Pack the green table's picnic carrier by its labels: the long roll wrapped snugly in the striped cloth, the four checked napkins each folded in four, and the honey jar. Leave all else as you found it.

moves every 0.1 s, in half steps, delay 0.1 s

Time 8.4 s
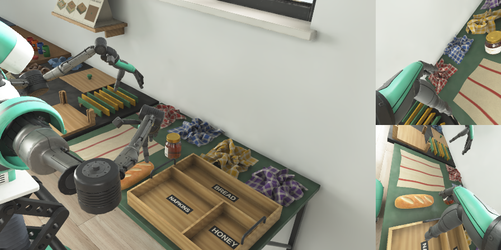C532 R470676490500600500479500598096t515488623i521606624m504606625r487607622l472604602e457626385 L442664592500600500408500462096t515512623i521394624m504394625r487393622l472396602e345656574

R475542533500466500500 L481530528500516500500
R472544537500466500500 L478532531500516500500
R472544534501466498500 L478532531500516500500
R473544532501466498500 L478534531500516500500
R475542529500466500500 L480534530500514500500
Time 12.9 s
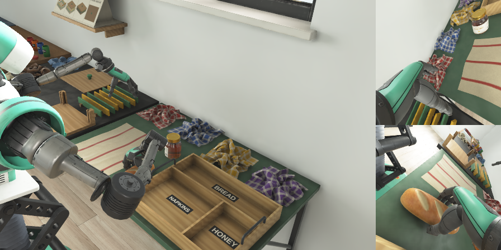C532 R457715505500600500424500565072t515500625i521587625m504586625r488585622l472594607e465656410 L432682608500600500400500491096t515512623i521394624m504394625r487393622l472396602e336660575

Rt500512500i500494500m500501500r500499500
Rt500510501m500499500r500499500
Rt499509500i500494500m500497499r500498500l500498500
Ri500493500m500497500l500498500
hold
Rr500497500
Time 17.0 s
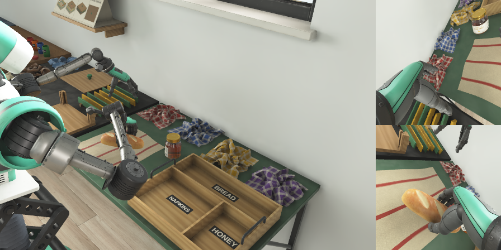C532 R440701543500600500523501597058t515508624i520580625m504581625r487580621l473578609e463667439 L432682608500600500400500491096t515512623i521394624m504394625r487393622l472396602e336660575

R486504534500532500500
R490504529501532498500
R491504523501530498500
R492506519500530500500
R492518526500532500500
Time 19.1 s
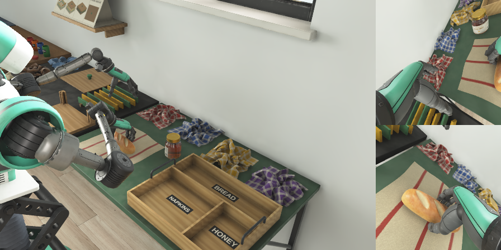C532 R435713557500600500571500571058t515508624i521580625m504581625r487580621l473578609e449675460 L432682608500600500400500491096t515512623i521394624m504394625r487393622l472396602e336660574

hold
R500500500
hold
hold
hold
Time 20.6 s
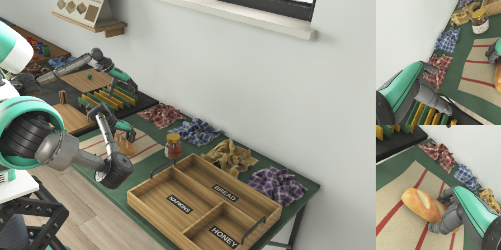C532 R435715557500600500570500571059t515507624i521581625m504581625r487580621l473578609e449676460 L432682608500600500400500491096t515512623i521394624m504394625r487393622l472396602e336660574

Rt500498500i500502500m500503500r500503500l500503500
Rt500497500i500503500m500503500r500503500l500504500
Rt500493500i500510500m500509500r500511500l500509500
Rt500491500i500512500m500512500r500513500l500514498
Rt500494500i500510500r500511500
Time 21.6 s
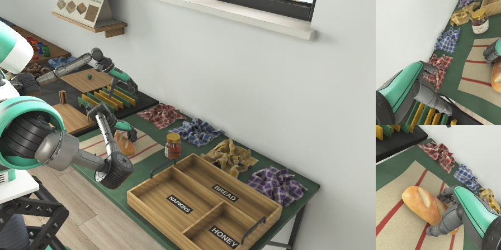C532 R435715557500600500570500571084t515497624i521596625m504596625r487596621l473594607e449676460 L432682608500600500400500491096t515512623i521394624m504394625r487393622l472396602e336660574

hold
hold
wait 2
R499486502
R499470502
R497450501
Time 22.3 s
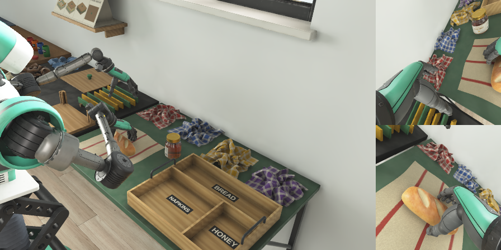C532 R435713558500600500570500571083t515498624i521596625m504596625r487596621l473594607e449675460 L432682608500600500400500491096t515512623i521394624m504394625r487393622l472396602e336660574

R498440499
R501438498500498500500
R504444498500494500500e517478507
R515456496500484500500
R532468493500474500500
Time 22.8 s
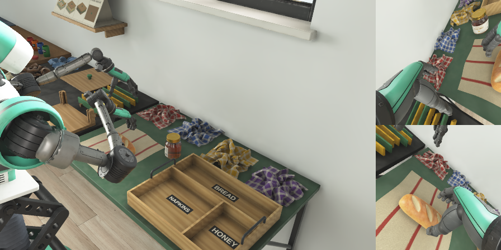C532 R436698557500600500567500574083t515498624i521596625m504596625r487596621l473594607e452671462 L432682608500600500400500491096t515512623i521394624m504394625r487393622l472396602e336660574

R547474489500470500500
R558478486500472500500
R561482486499476502500
R562484484499478502500
R563486485500478500500
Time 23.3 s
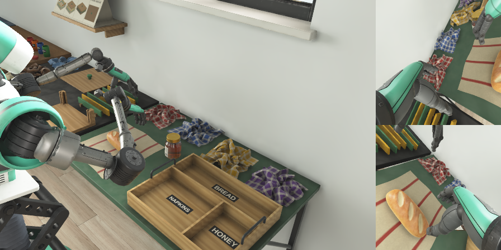C532 R448693555500600500549500587083t515498624i521596625m504596625r487596621l473594607e460666454 L432682608500600500400500491096t515512623i521394624m504394625r487393622l472396602e336660575

R562488484500480500500
R551492486500486500500
R537494492500490500500
R518496495
hold
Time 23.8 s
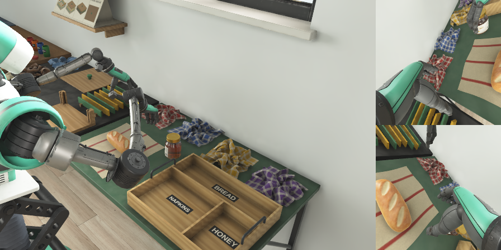C532 R462690551500600499534501594083t515498624i521596625m504596625r487596621l473594607e464663447 L432682608500600500400500491096t515512623i521394624m504394625r487393622l472396602e336660575

R500500500
R500500500
R500500500t500503500i500498500m500497500r500496500l499496502 L500500500t500498501i500502501m500503500r500503500l500502501
R505504503t500509500i500492500m500491500r500491500l499491502 L501510496500496500500t500492501i500508501m500508500r500508500l500506503
R513512509t500512500i500488500m500488500r500487500l500488501 L502522489500492500500t500489501i500511501m500512500r500512500l500508504
R520520514502502501500t500512500i500489500m500488500r500487500l500488500 L504536483500488500500t500488500i500513500m500512500r500512500
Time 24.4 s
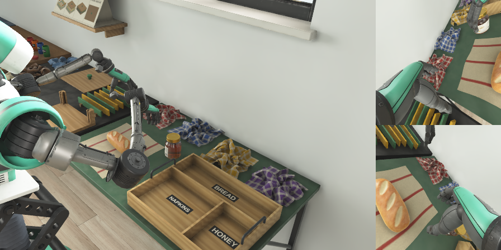C532 R463691552500600499534501594073t515503624i521591626m504590625r488590621l472587610e464663446 L432683607500600500401500489093t515507624i521400626m504399625r488399622l472399604e336661574

R526524518503504499500t500511500i500489500m500488500r500488500l500496500 L506546480500484500500t500488500i500511500m500512500r500512500l500504502
R527528521501504498500t500501500i500499500m501500500r500496500 L506552480500482500500t500487500i500512500m500512500r500512500l501507503
R525530520500504500500t500504500i500497500m500499500r500497500l500499500 L506552480500482500500t500486500i500512500m500512500r500512500l501511503
R523532516500506500500t499500500i500498500m500498500r500498500 L505552482500480500500t500487500i500512500m500512500r500512500l500516502
R520534514t500504500i500495500m500495500e497502508 L505552482500478500500t500495500i500501500m500501500r500505500l500510501
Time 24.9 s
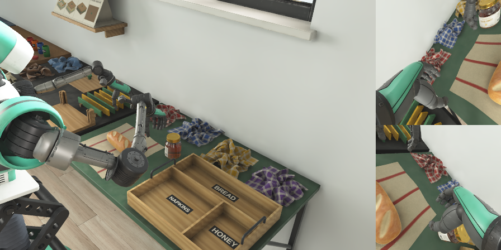C532 R470698557500600500538500593053t515513624i521581626m504581625r488578621l472579609e463664449 L434696602500600499403500474054t515488624i521419625m504418625r488418622l473412609e333667571

R516540509501504498500t500504500i500495500m500495500l500499500 L506554485502482501500t501486498i500506499m500503499r500505500l500507500
R513542506i500498500m501500500 L504554488502486501500t500499500i500502500m500503500l500500499
R508548506502504501500t501508499i500496499m500499500 L504554491500488500500t500495500i500506500m500504500l500502500
R507550505t500501500i500499500 L504552491500490500500t501486497i500511499m500507499l500501500
R504544501500502500500t500504500i500497500m500498500 L503540492501494498500t499500500i500501500m500501500
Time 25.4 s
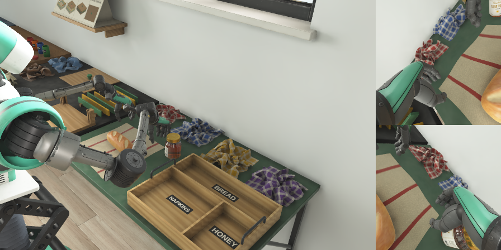C532 R474710559499600500541500591041t515520624i521575625m504577625r488576621l472578609e461666451 L436710599500600500408500460039t516479624i521426625m504424625r488424622l473421609e332673567

R503530499t500498500i500501500m500499500 L499524497501496498500t499506500i500497500
R500516500t500499500 L498512499t499511502
hold
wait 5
L500500500
R500502500 L500502500
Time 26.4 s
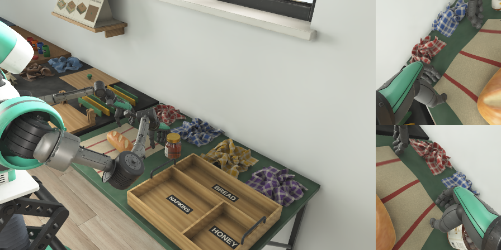C532 R474715559500600500541500591041t515519624i521575625m504575625r488576621l472578609e459668451 L436715598500600500409500458042t515481624i521425625m504425625r488424622l473422609e332676565

R500504500 L500504500
R498504499 L500504500
R498504499 L500504500
R500504500 L498504499
R500504500 L498504499
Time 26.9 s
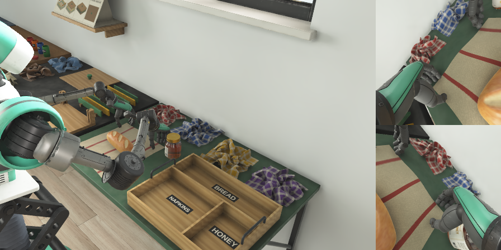C532 R474716559500600500541500591041t515519624i521575625m504575625r488576621l472578609e459669451 L436716599500600500409500458042t515481624i521425625m504425625r488424622l473422609e332676565

R500504500 L500506500
R500504500
R500506500
hold
R500506500
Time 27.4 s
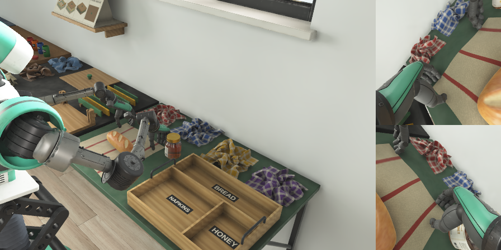C532 R474718559500600501541500591042t515519624i521575625m504575625r488576621l472578609e459669451 L436716598500600500409501458042t515482624i521425625m504425625r488424622l473422609e332676565

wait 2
R498506499t500504500i500496500m500495500r500495500l500495500 L498506499t500494500i500504500m500505500r500505500l500504500
R498506496 L497506498
R499506494t500504500i500496500m500495500r500495500l500495500 L495506497i500504500r500505500l500504500
R499506494t501504500i500496500m500495500r500495500l500495500 L494506498t501494500i500504500m500505500r500505500l500504500
R499508494i500496500m500495500r500495500l500495500 L494506498t501495500i500504500m500505500r500505500l500505500
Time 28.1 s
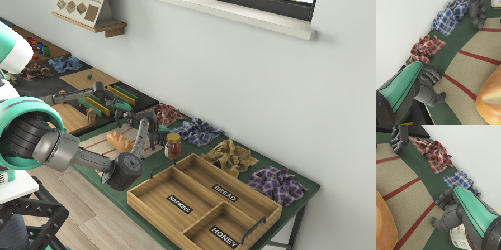C532 R474718558500600500541500591034t515522624i521571625m504570625r488571621l472573609e459669451 L435716598500600500409501458033t514477624i521429625m504430625r488429622l473426609e331676565

R497508493t501503500i500496500m500495500r500495500l500495500 L494506498t501495500i500504500r500505500
R497506493t501503500i500496500m500495500r500495500l500495500 L494508498t501495500i500504500m500505500r500505500l500505500
R497506493t501503500i500496500m500495500r500495500l500495500 L494506498t501495500i500505500m500505500r500505500l500505500
R497508493t501502501i500496500m500495500r500495500l500495500 L494506498t501495500m500505500r500505500l500505500
R497508493t500502501i500496500m500495500r500495500l500494500 L494506498t501495500i500505500m500505500r500505500l500505500
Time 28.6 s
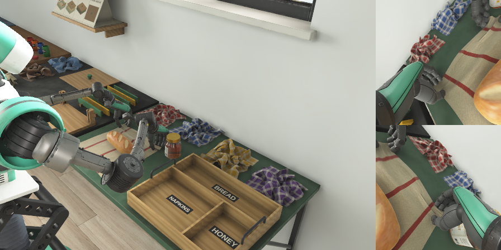C532 R473718557500600501541499591022t515527624i521566625m504562625r488563621l472565609e459670449 L434716597500600500409501458020t514471625i521435625m504437625r488437622l472434609e330676565

R497508493t500502501i500495500m500495500r500495500l500495500 L494506498t501495500i500505500m500505500r500505500l500505500
R497508493t501503500i500495500m500495500r500495500l500494500 L494508498t500495500i500505500m500505500r500505500l500505500
R498508492t501503500i500495500m500495500r500495500l501494500 L495506497t500495500i500505500m500505500r500505500l500506500
R498508492t501503501i500495500m500495500r500495500l501494500 L495508497t500495500i500505500m500505500r500505500l500506500
Rt500503501i500495500m500495500r500495500l500494500 L494508498t501495500i500505500m500505500r500505500l500506500
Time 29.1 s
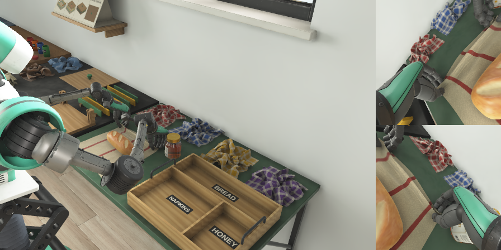C532 R472718556500600501541499591009t515533624i521560626m504555625r488555622l472556609e459670448 L432716596501600500409501458007t514465625i521441626m504445625r488445622l472442609e328677565

Rt500504501i500494500m500495500r500495500l500494500 Lt501494500i500506500m500505500r500505500l500506500
Rt500505500i500494500m500495500r500495500 L499506502t501494500i500506500m500505500r500506500l500506500
R501508498t500506500i500493500m500495500r500495500 Lt501493500i500506499m500505500l500505500
Rt500507500i500492499 Lt501492499i500507498
Rt500508499i499493498 L499508502t501490497m500503498
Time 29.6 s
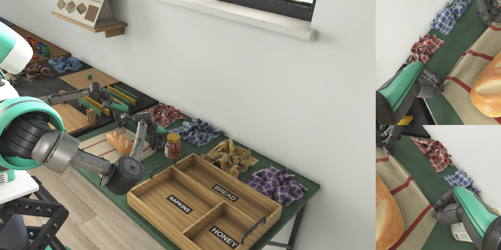C532 R472717555500600501541499591000t515538625i522553626m504549626r487548622l472549609e459670447 L432716596501600500409501458000t514461626i521448626m504450626r488453622l472450610e328677565

R501508498t501510497i499493498m500496498 Lt502479492i499512496m501506497
Rt502521492i498488495m500493496 Lt503469486i498517493m501509495
Rt504530486i498482493m501490495 Lt504467484i497518492m501510495
Rt504532485i498482492m501490495 Li498518492
R504506498
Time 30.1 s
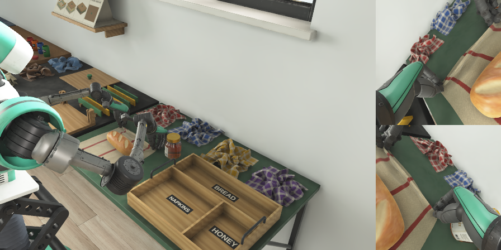C532 R472717555500600501541499591000t515540625i520551626m504548626r488547622l472549609e459670447 L432716596501600500409501458000t515460626i520448626m504450626r488453622l472451610e328677564

hold
hold
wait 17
R501502498501502498500 L497502501500498500500
R499496497502502497500 L497496501501498498500
R498488496504500498500 L497488498502500497500
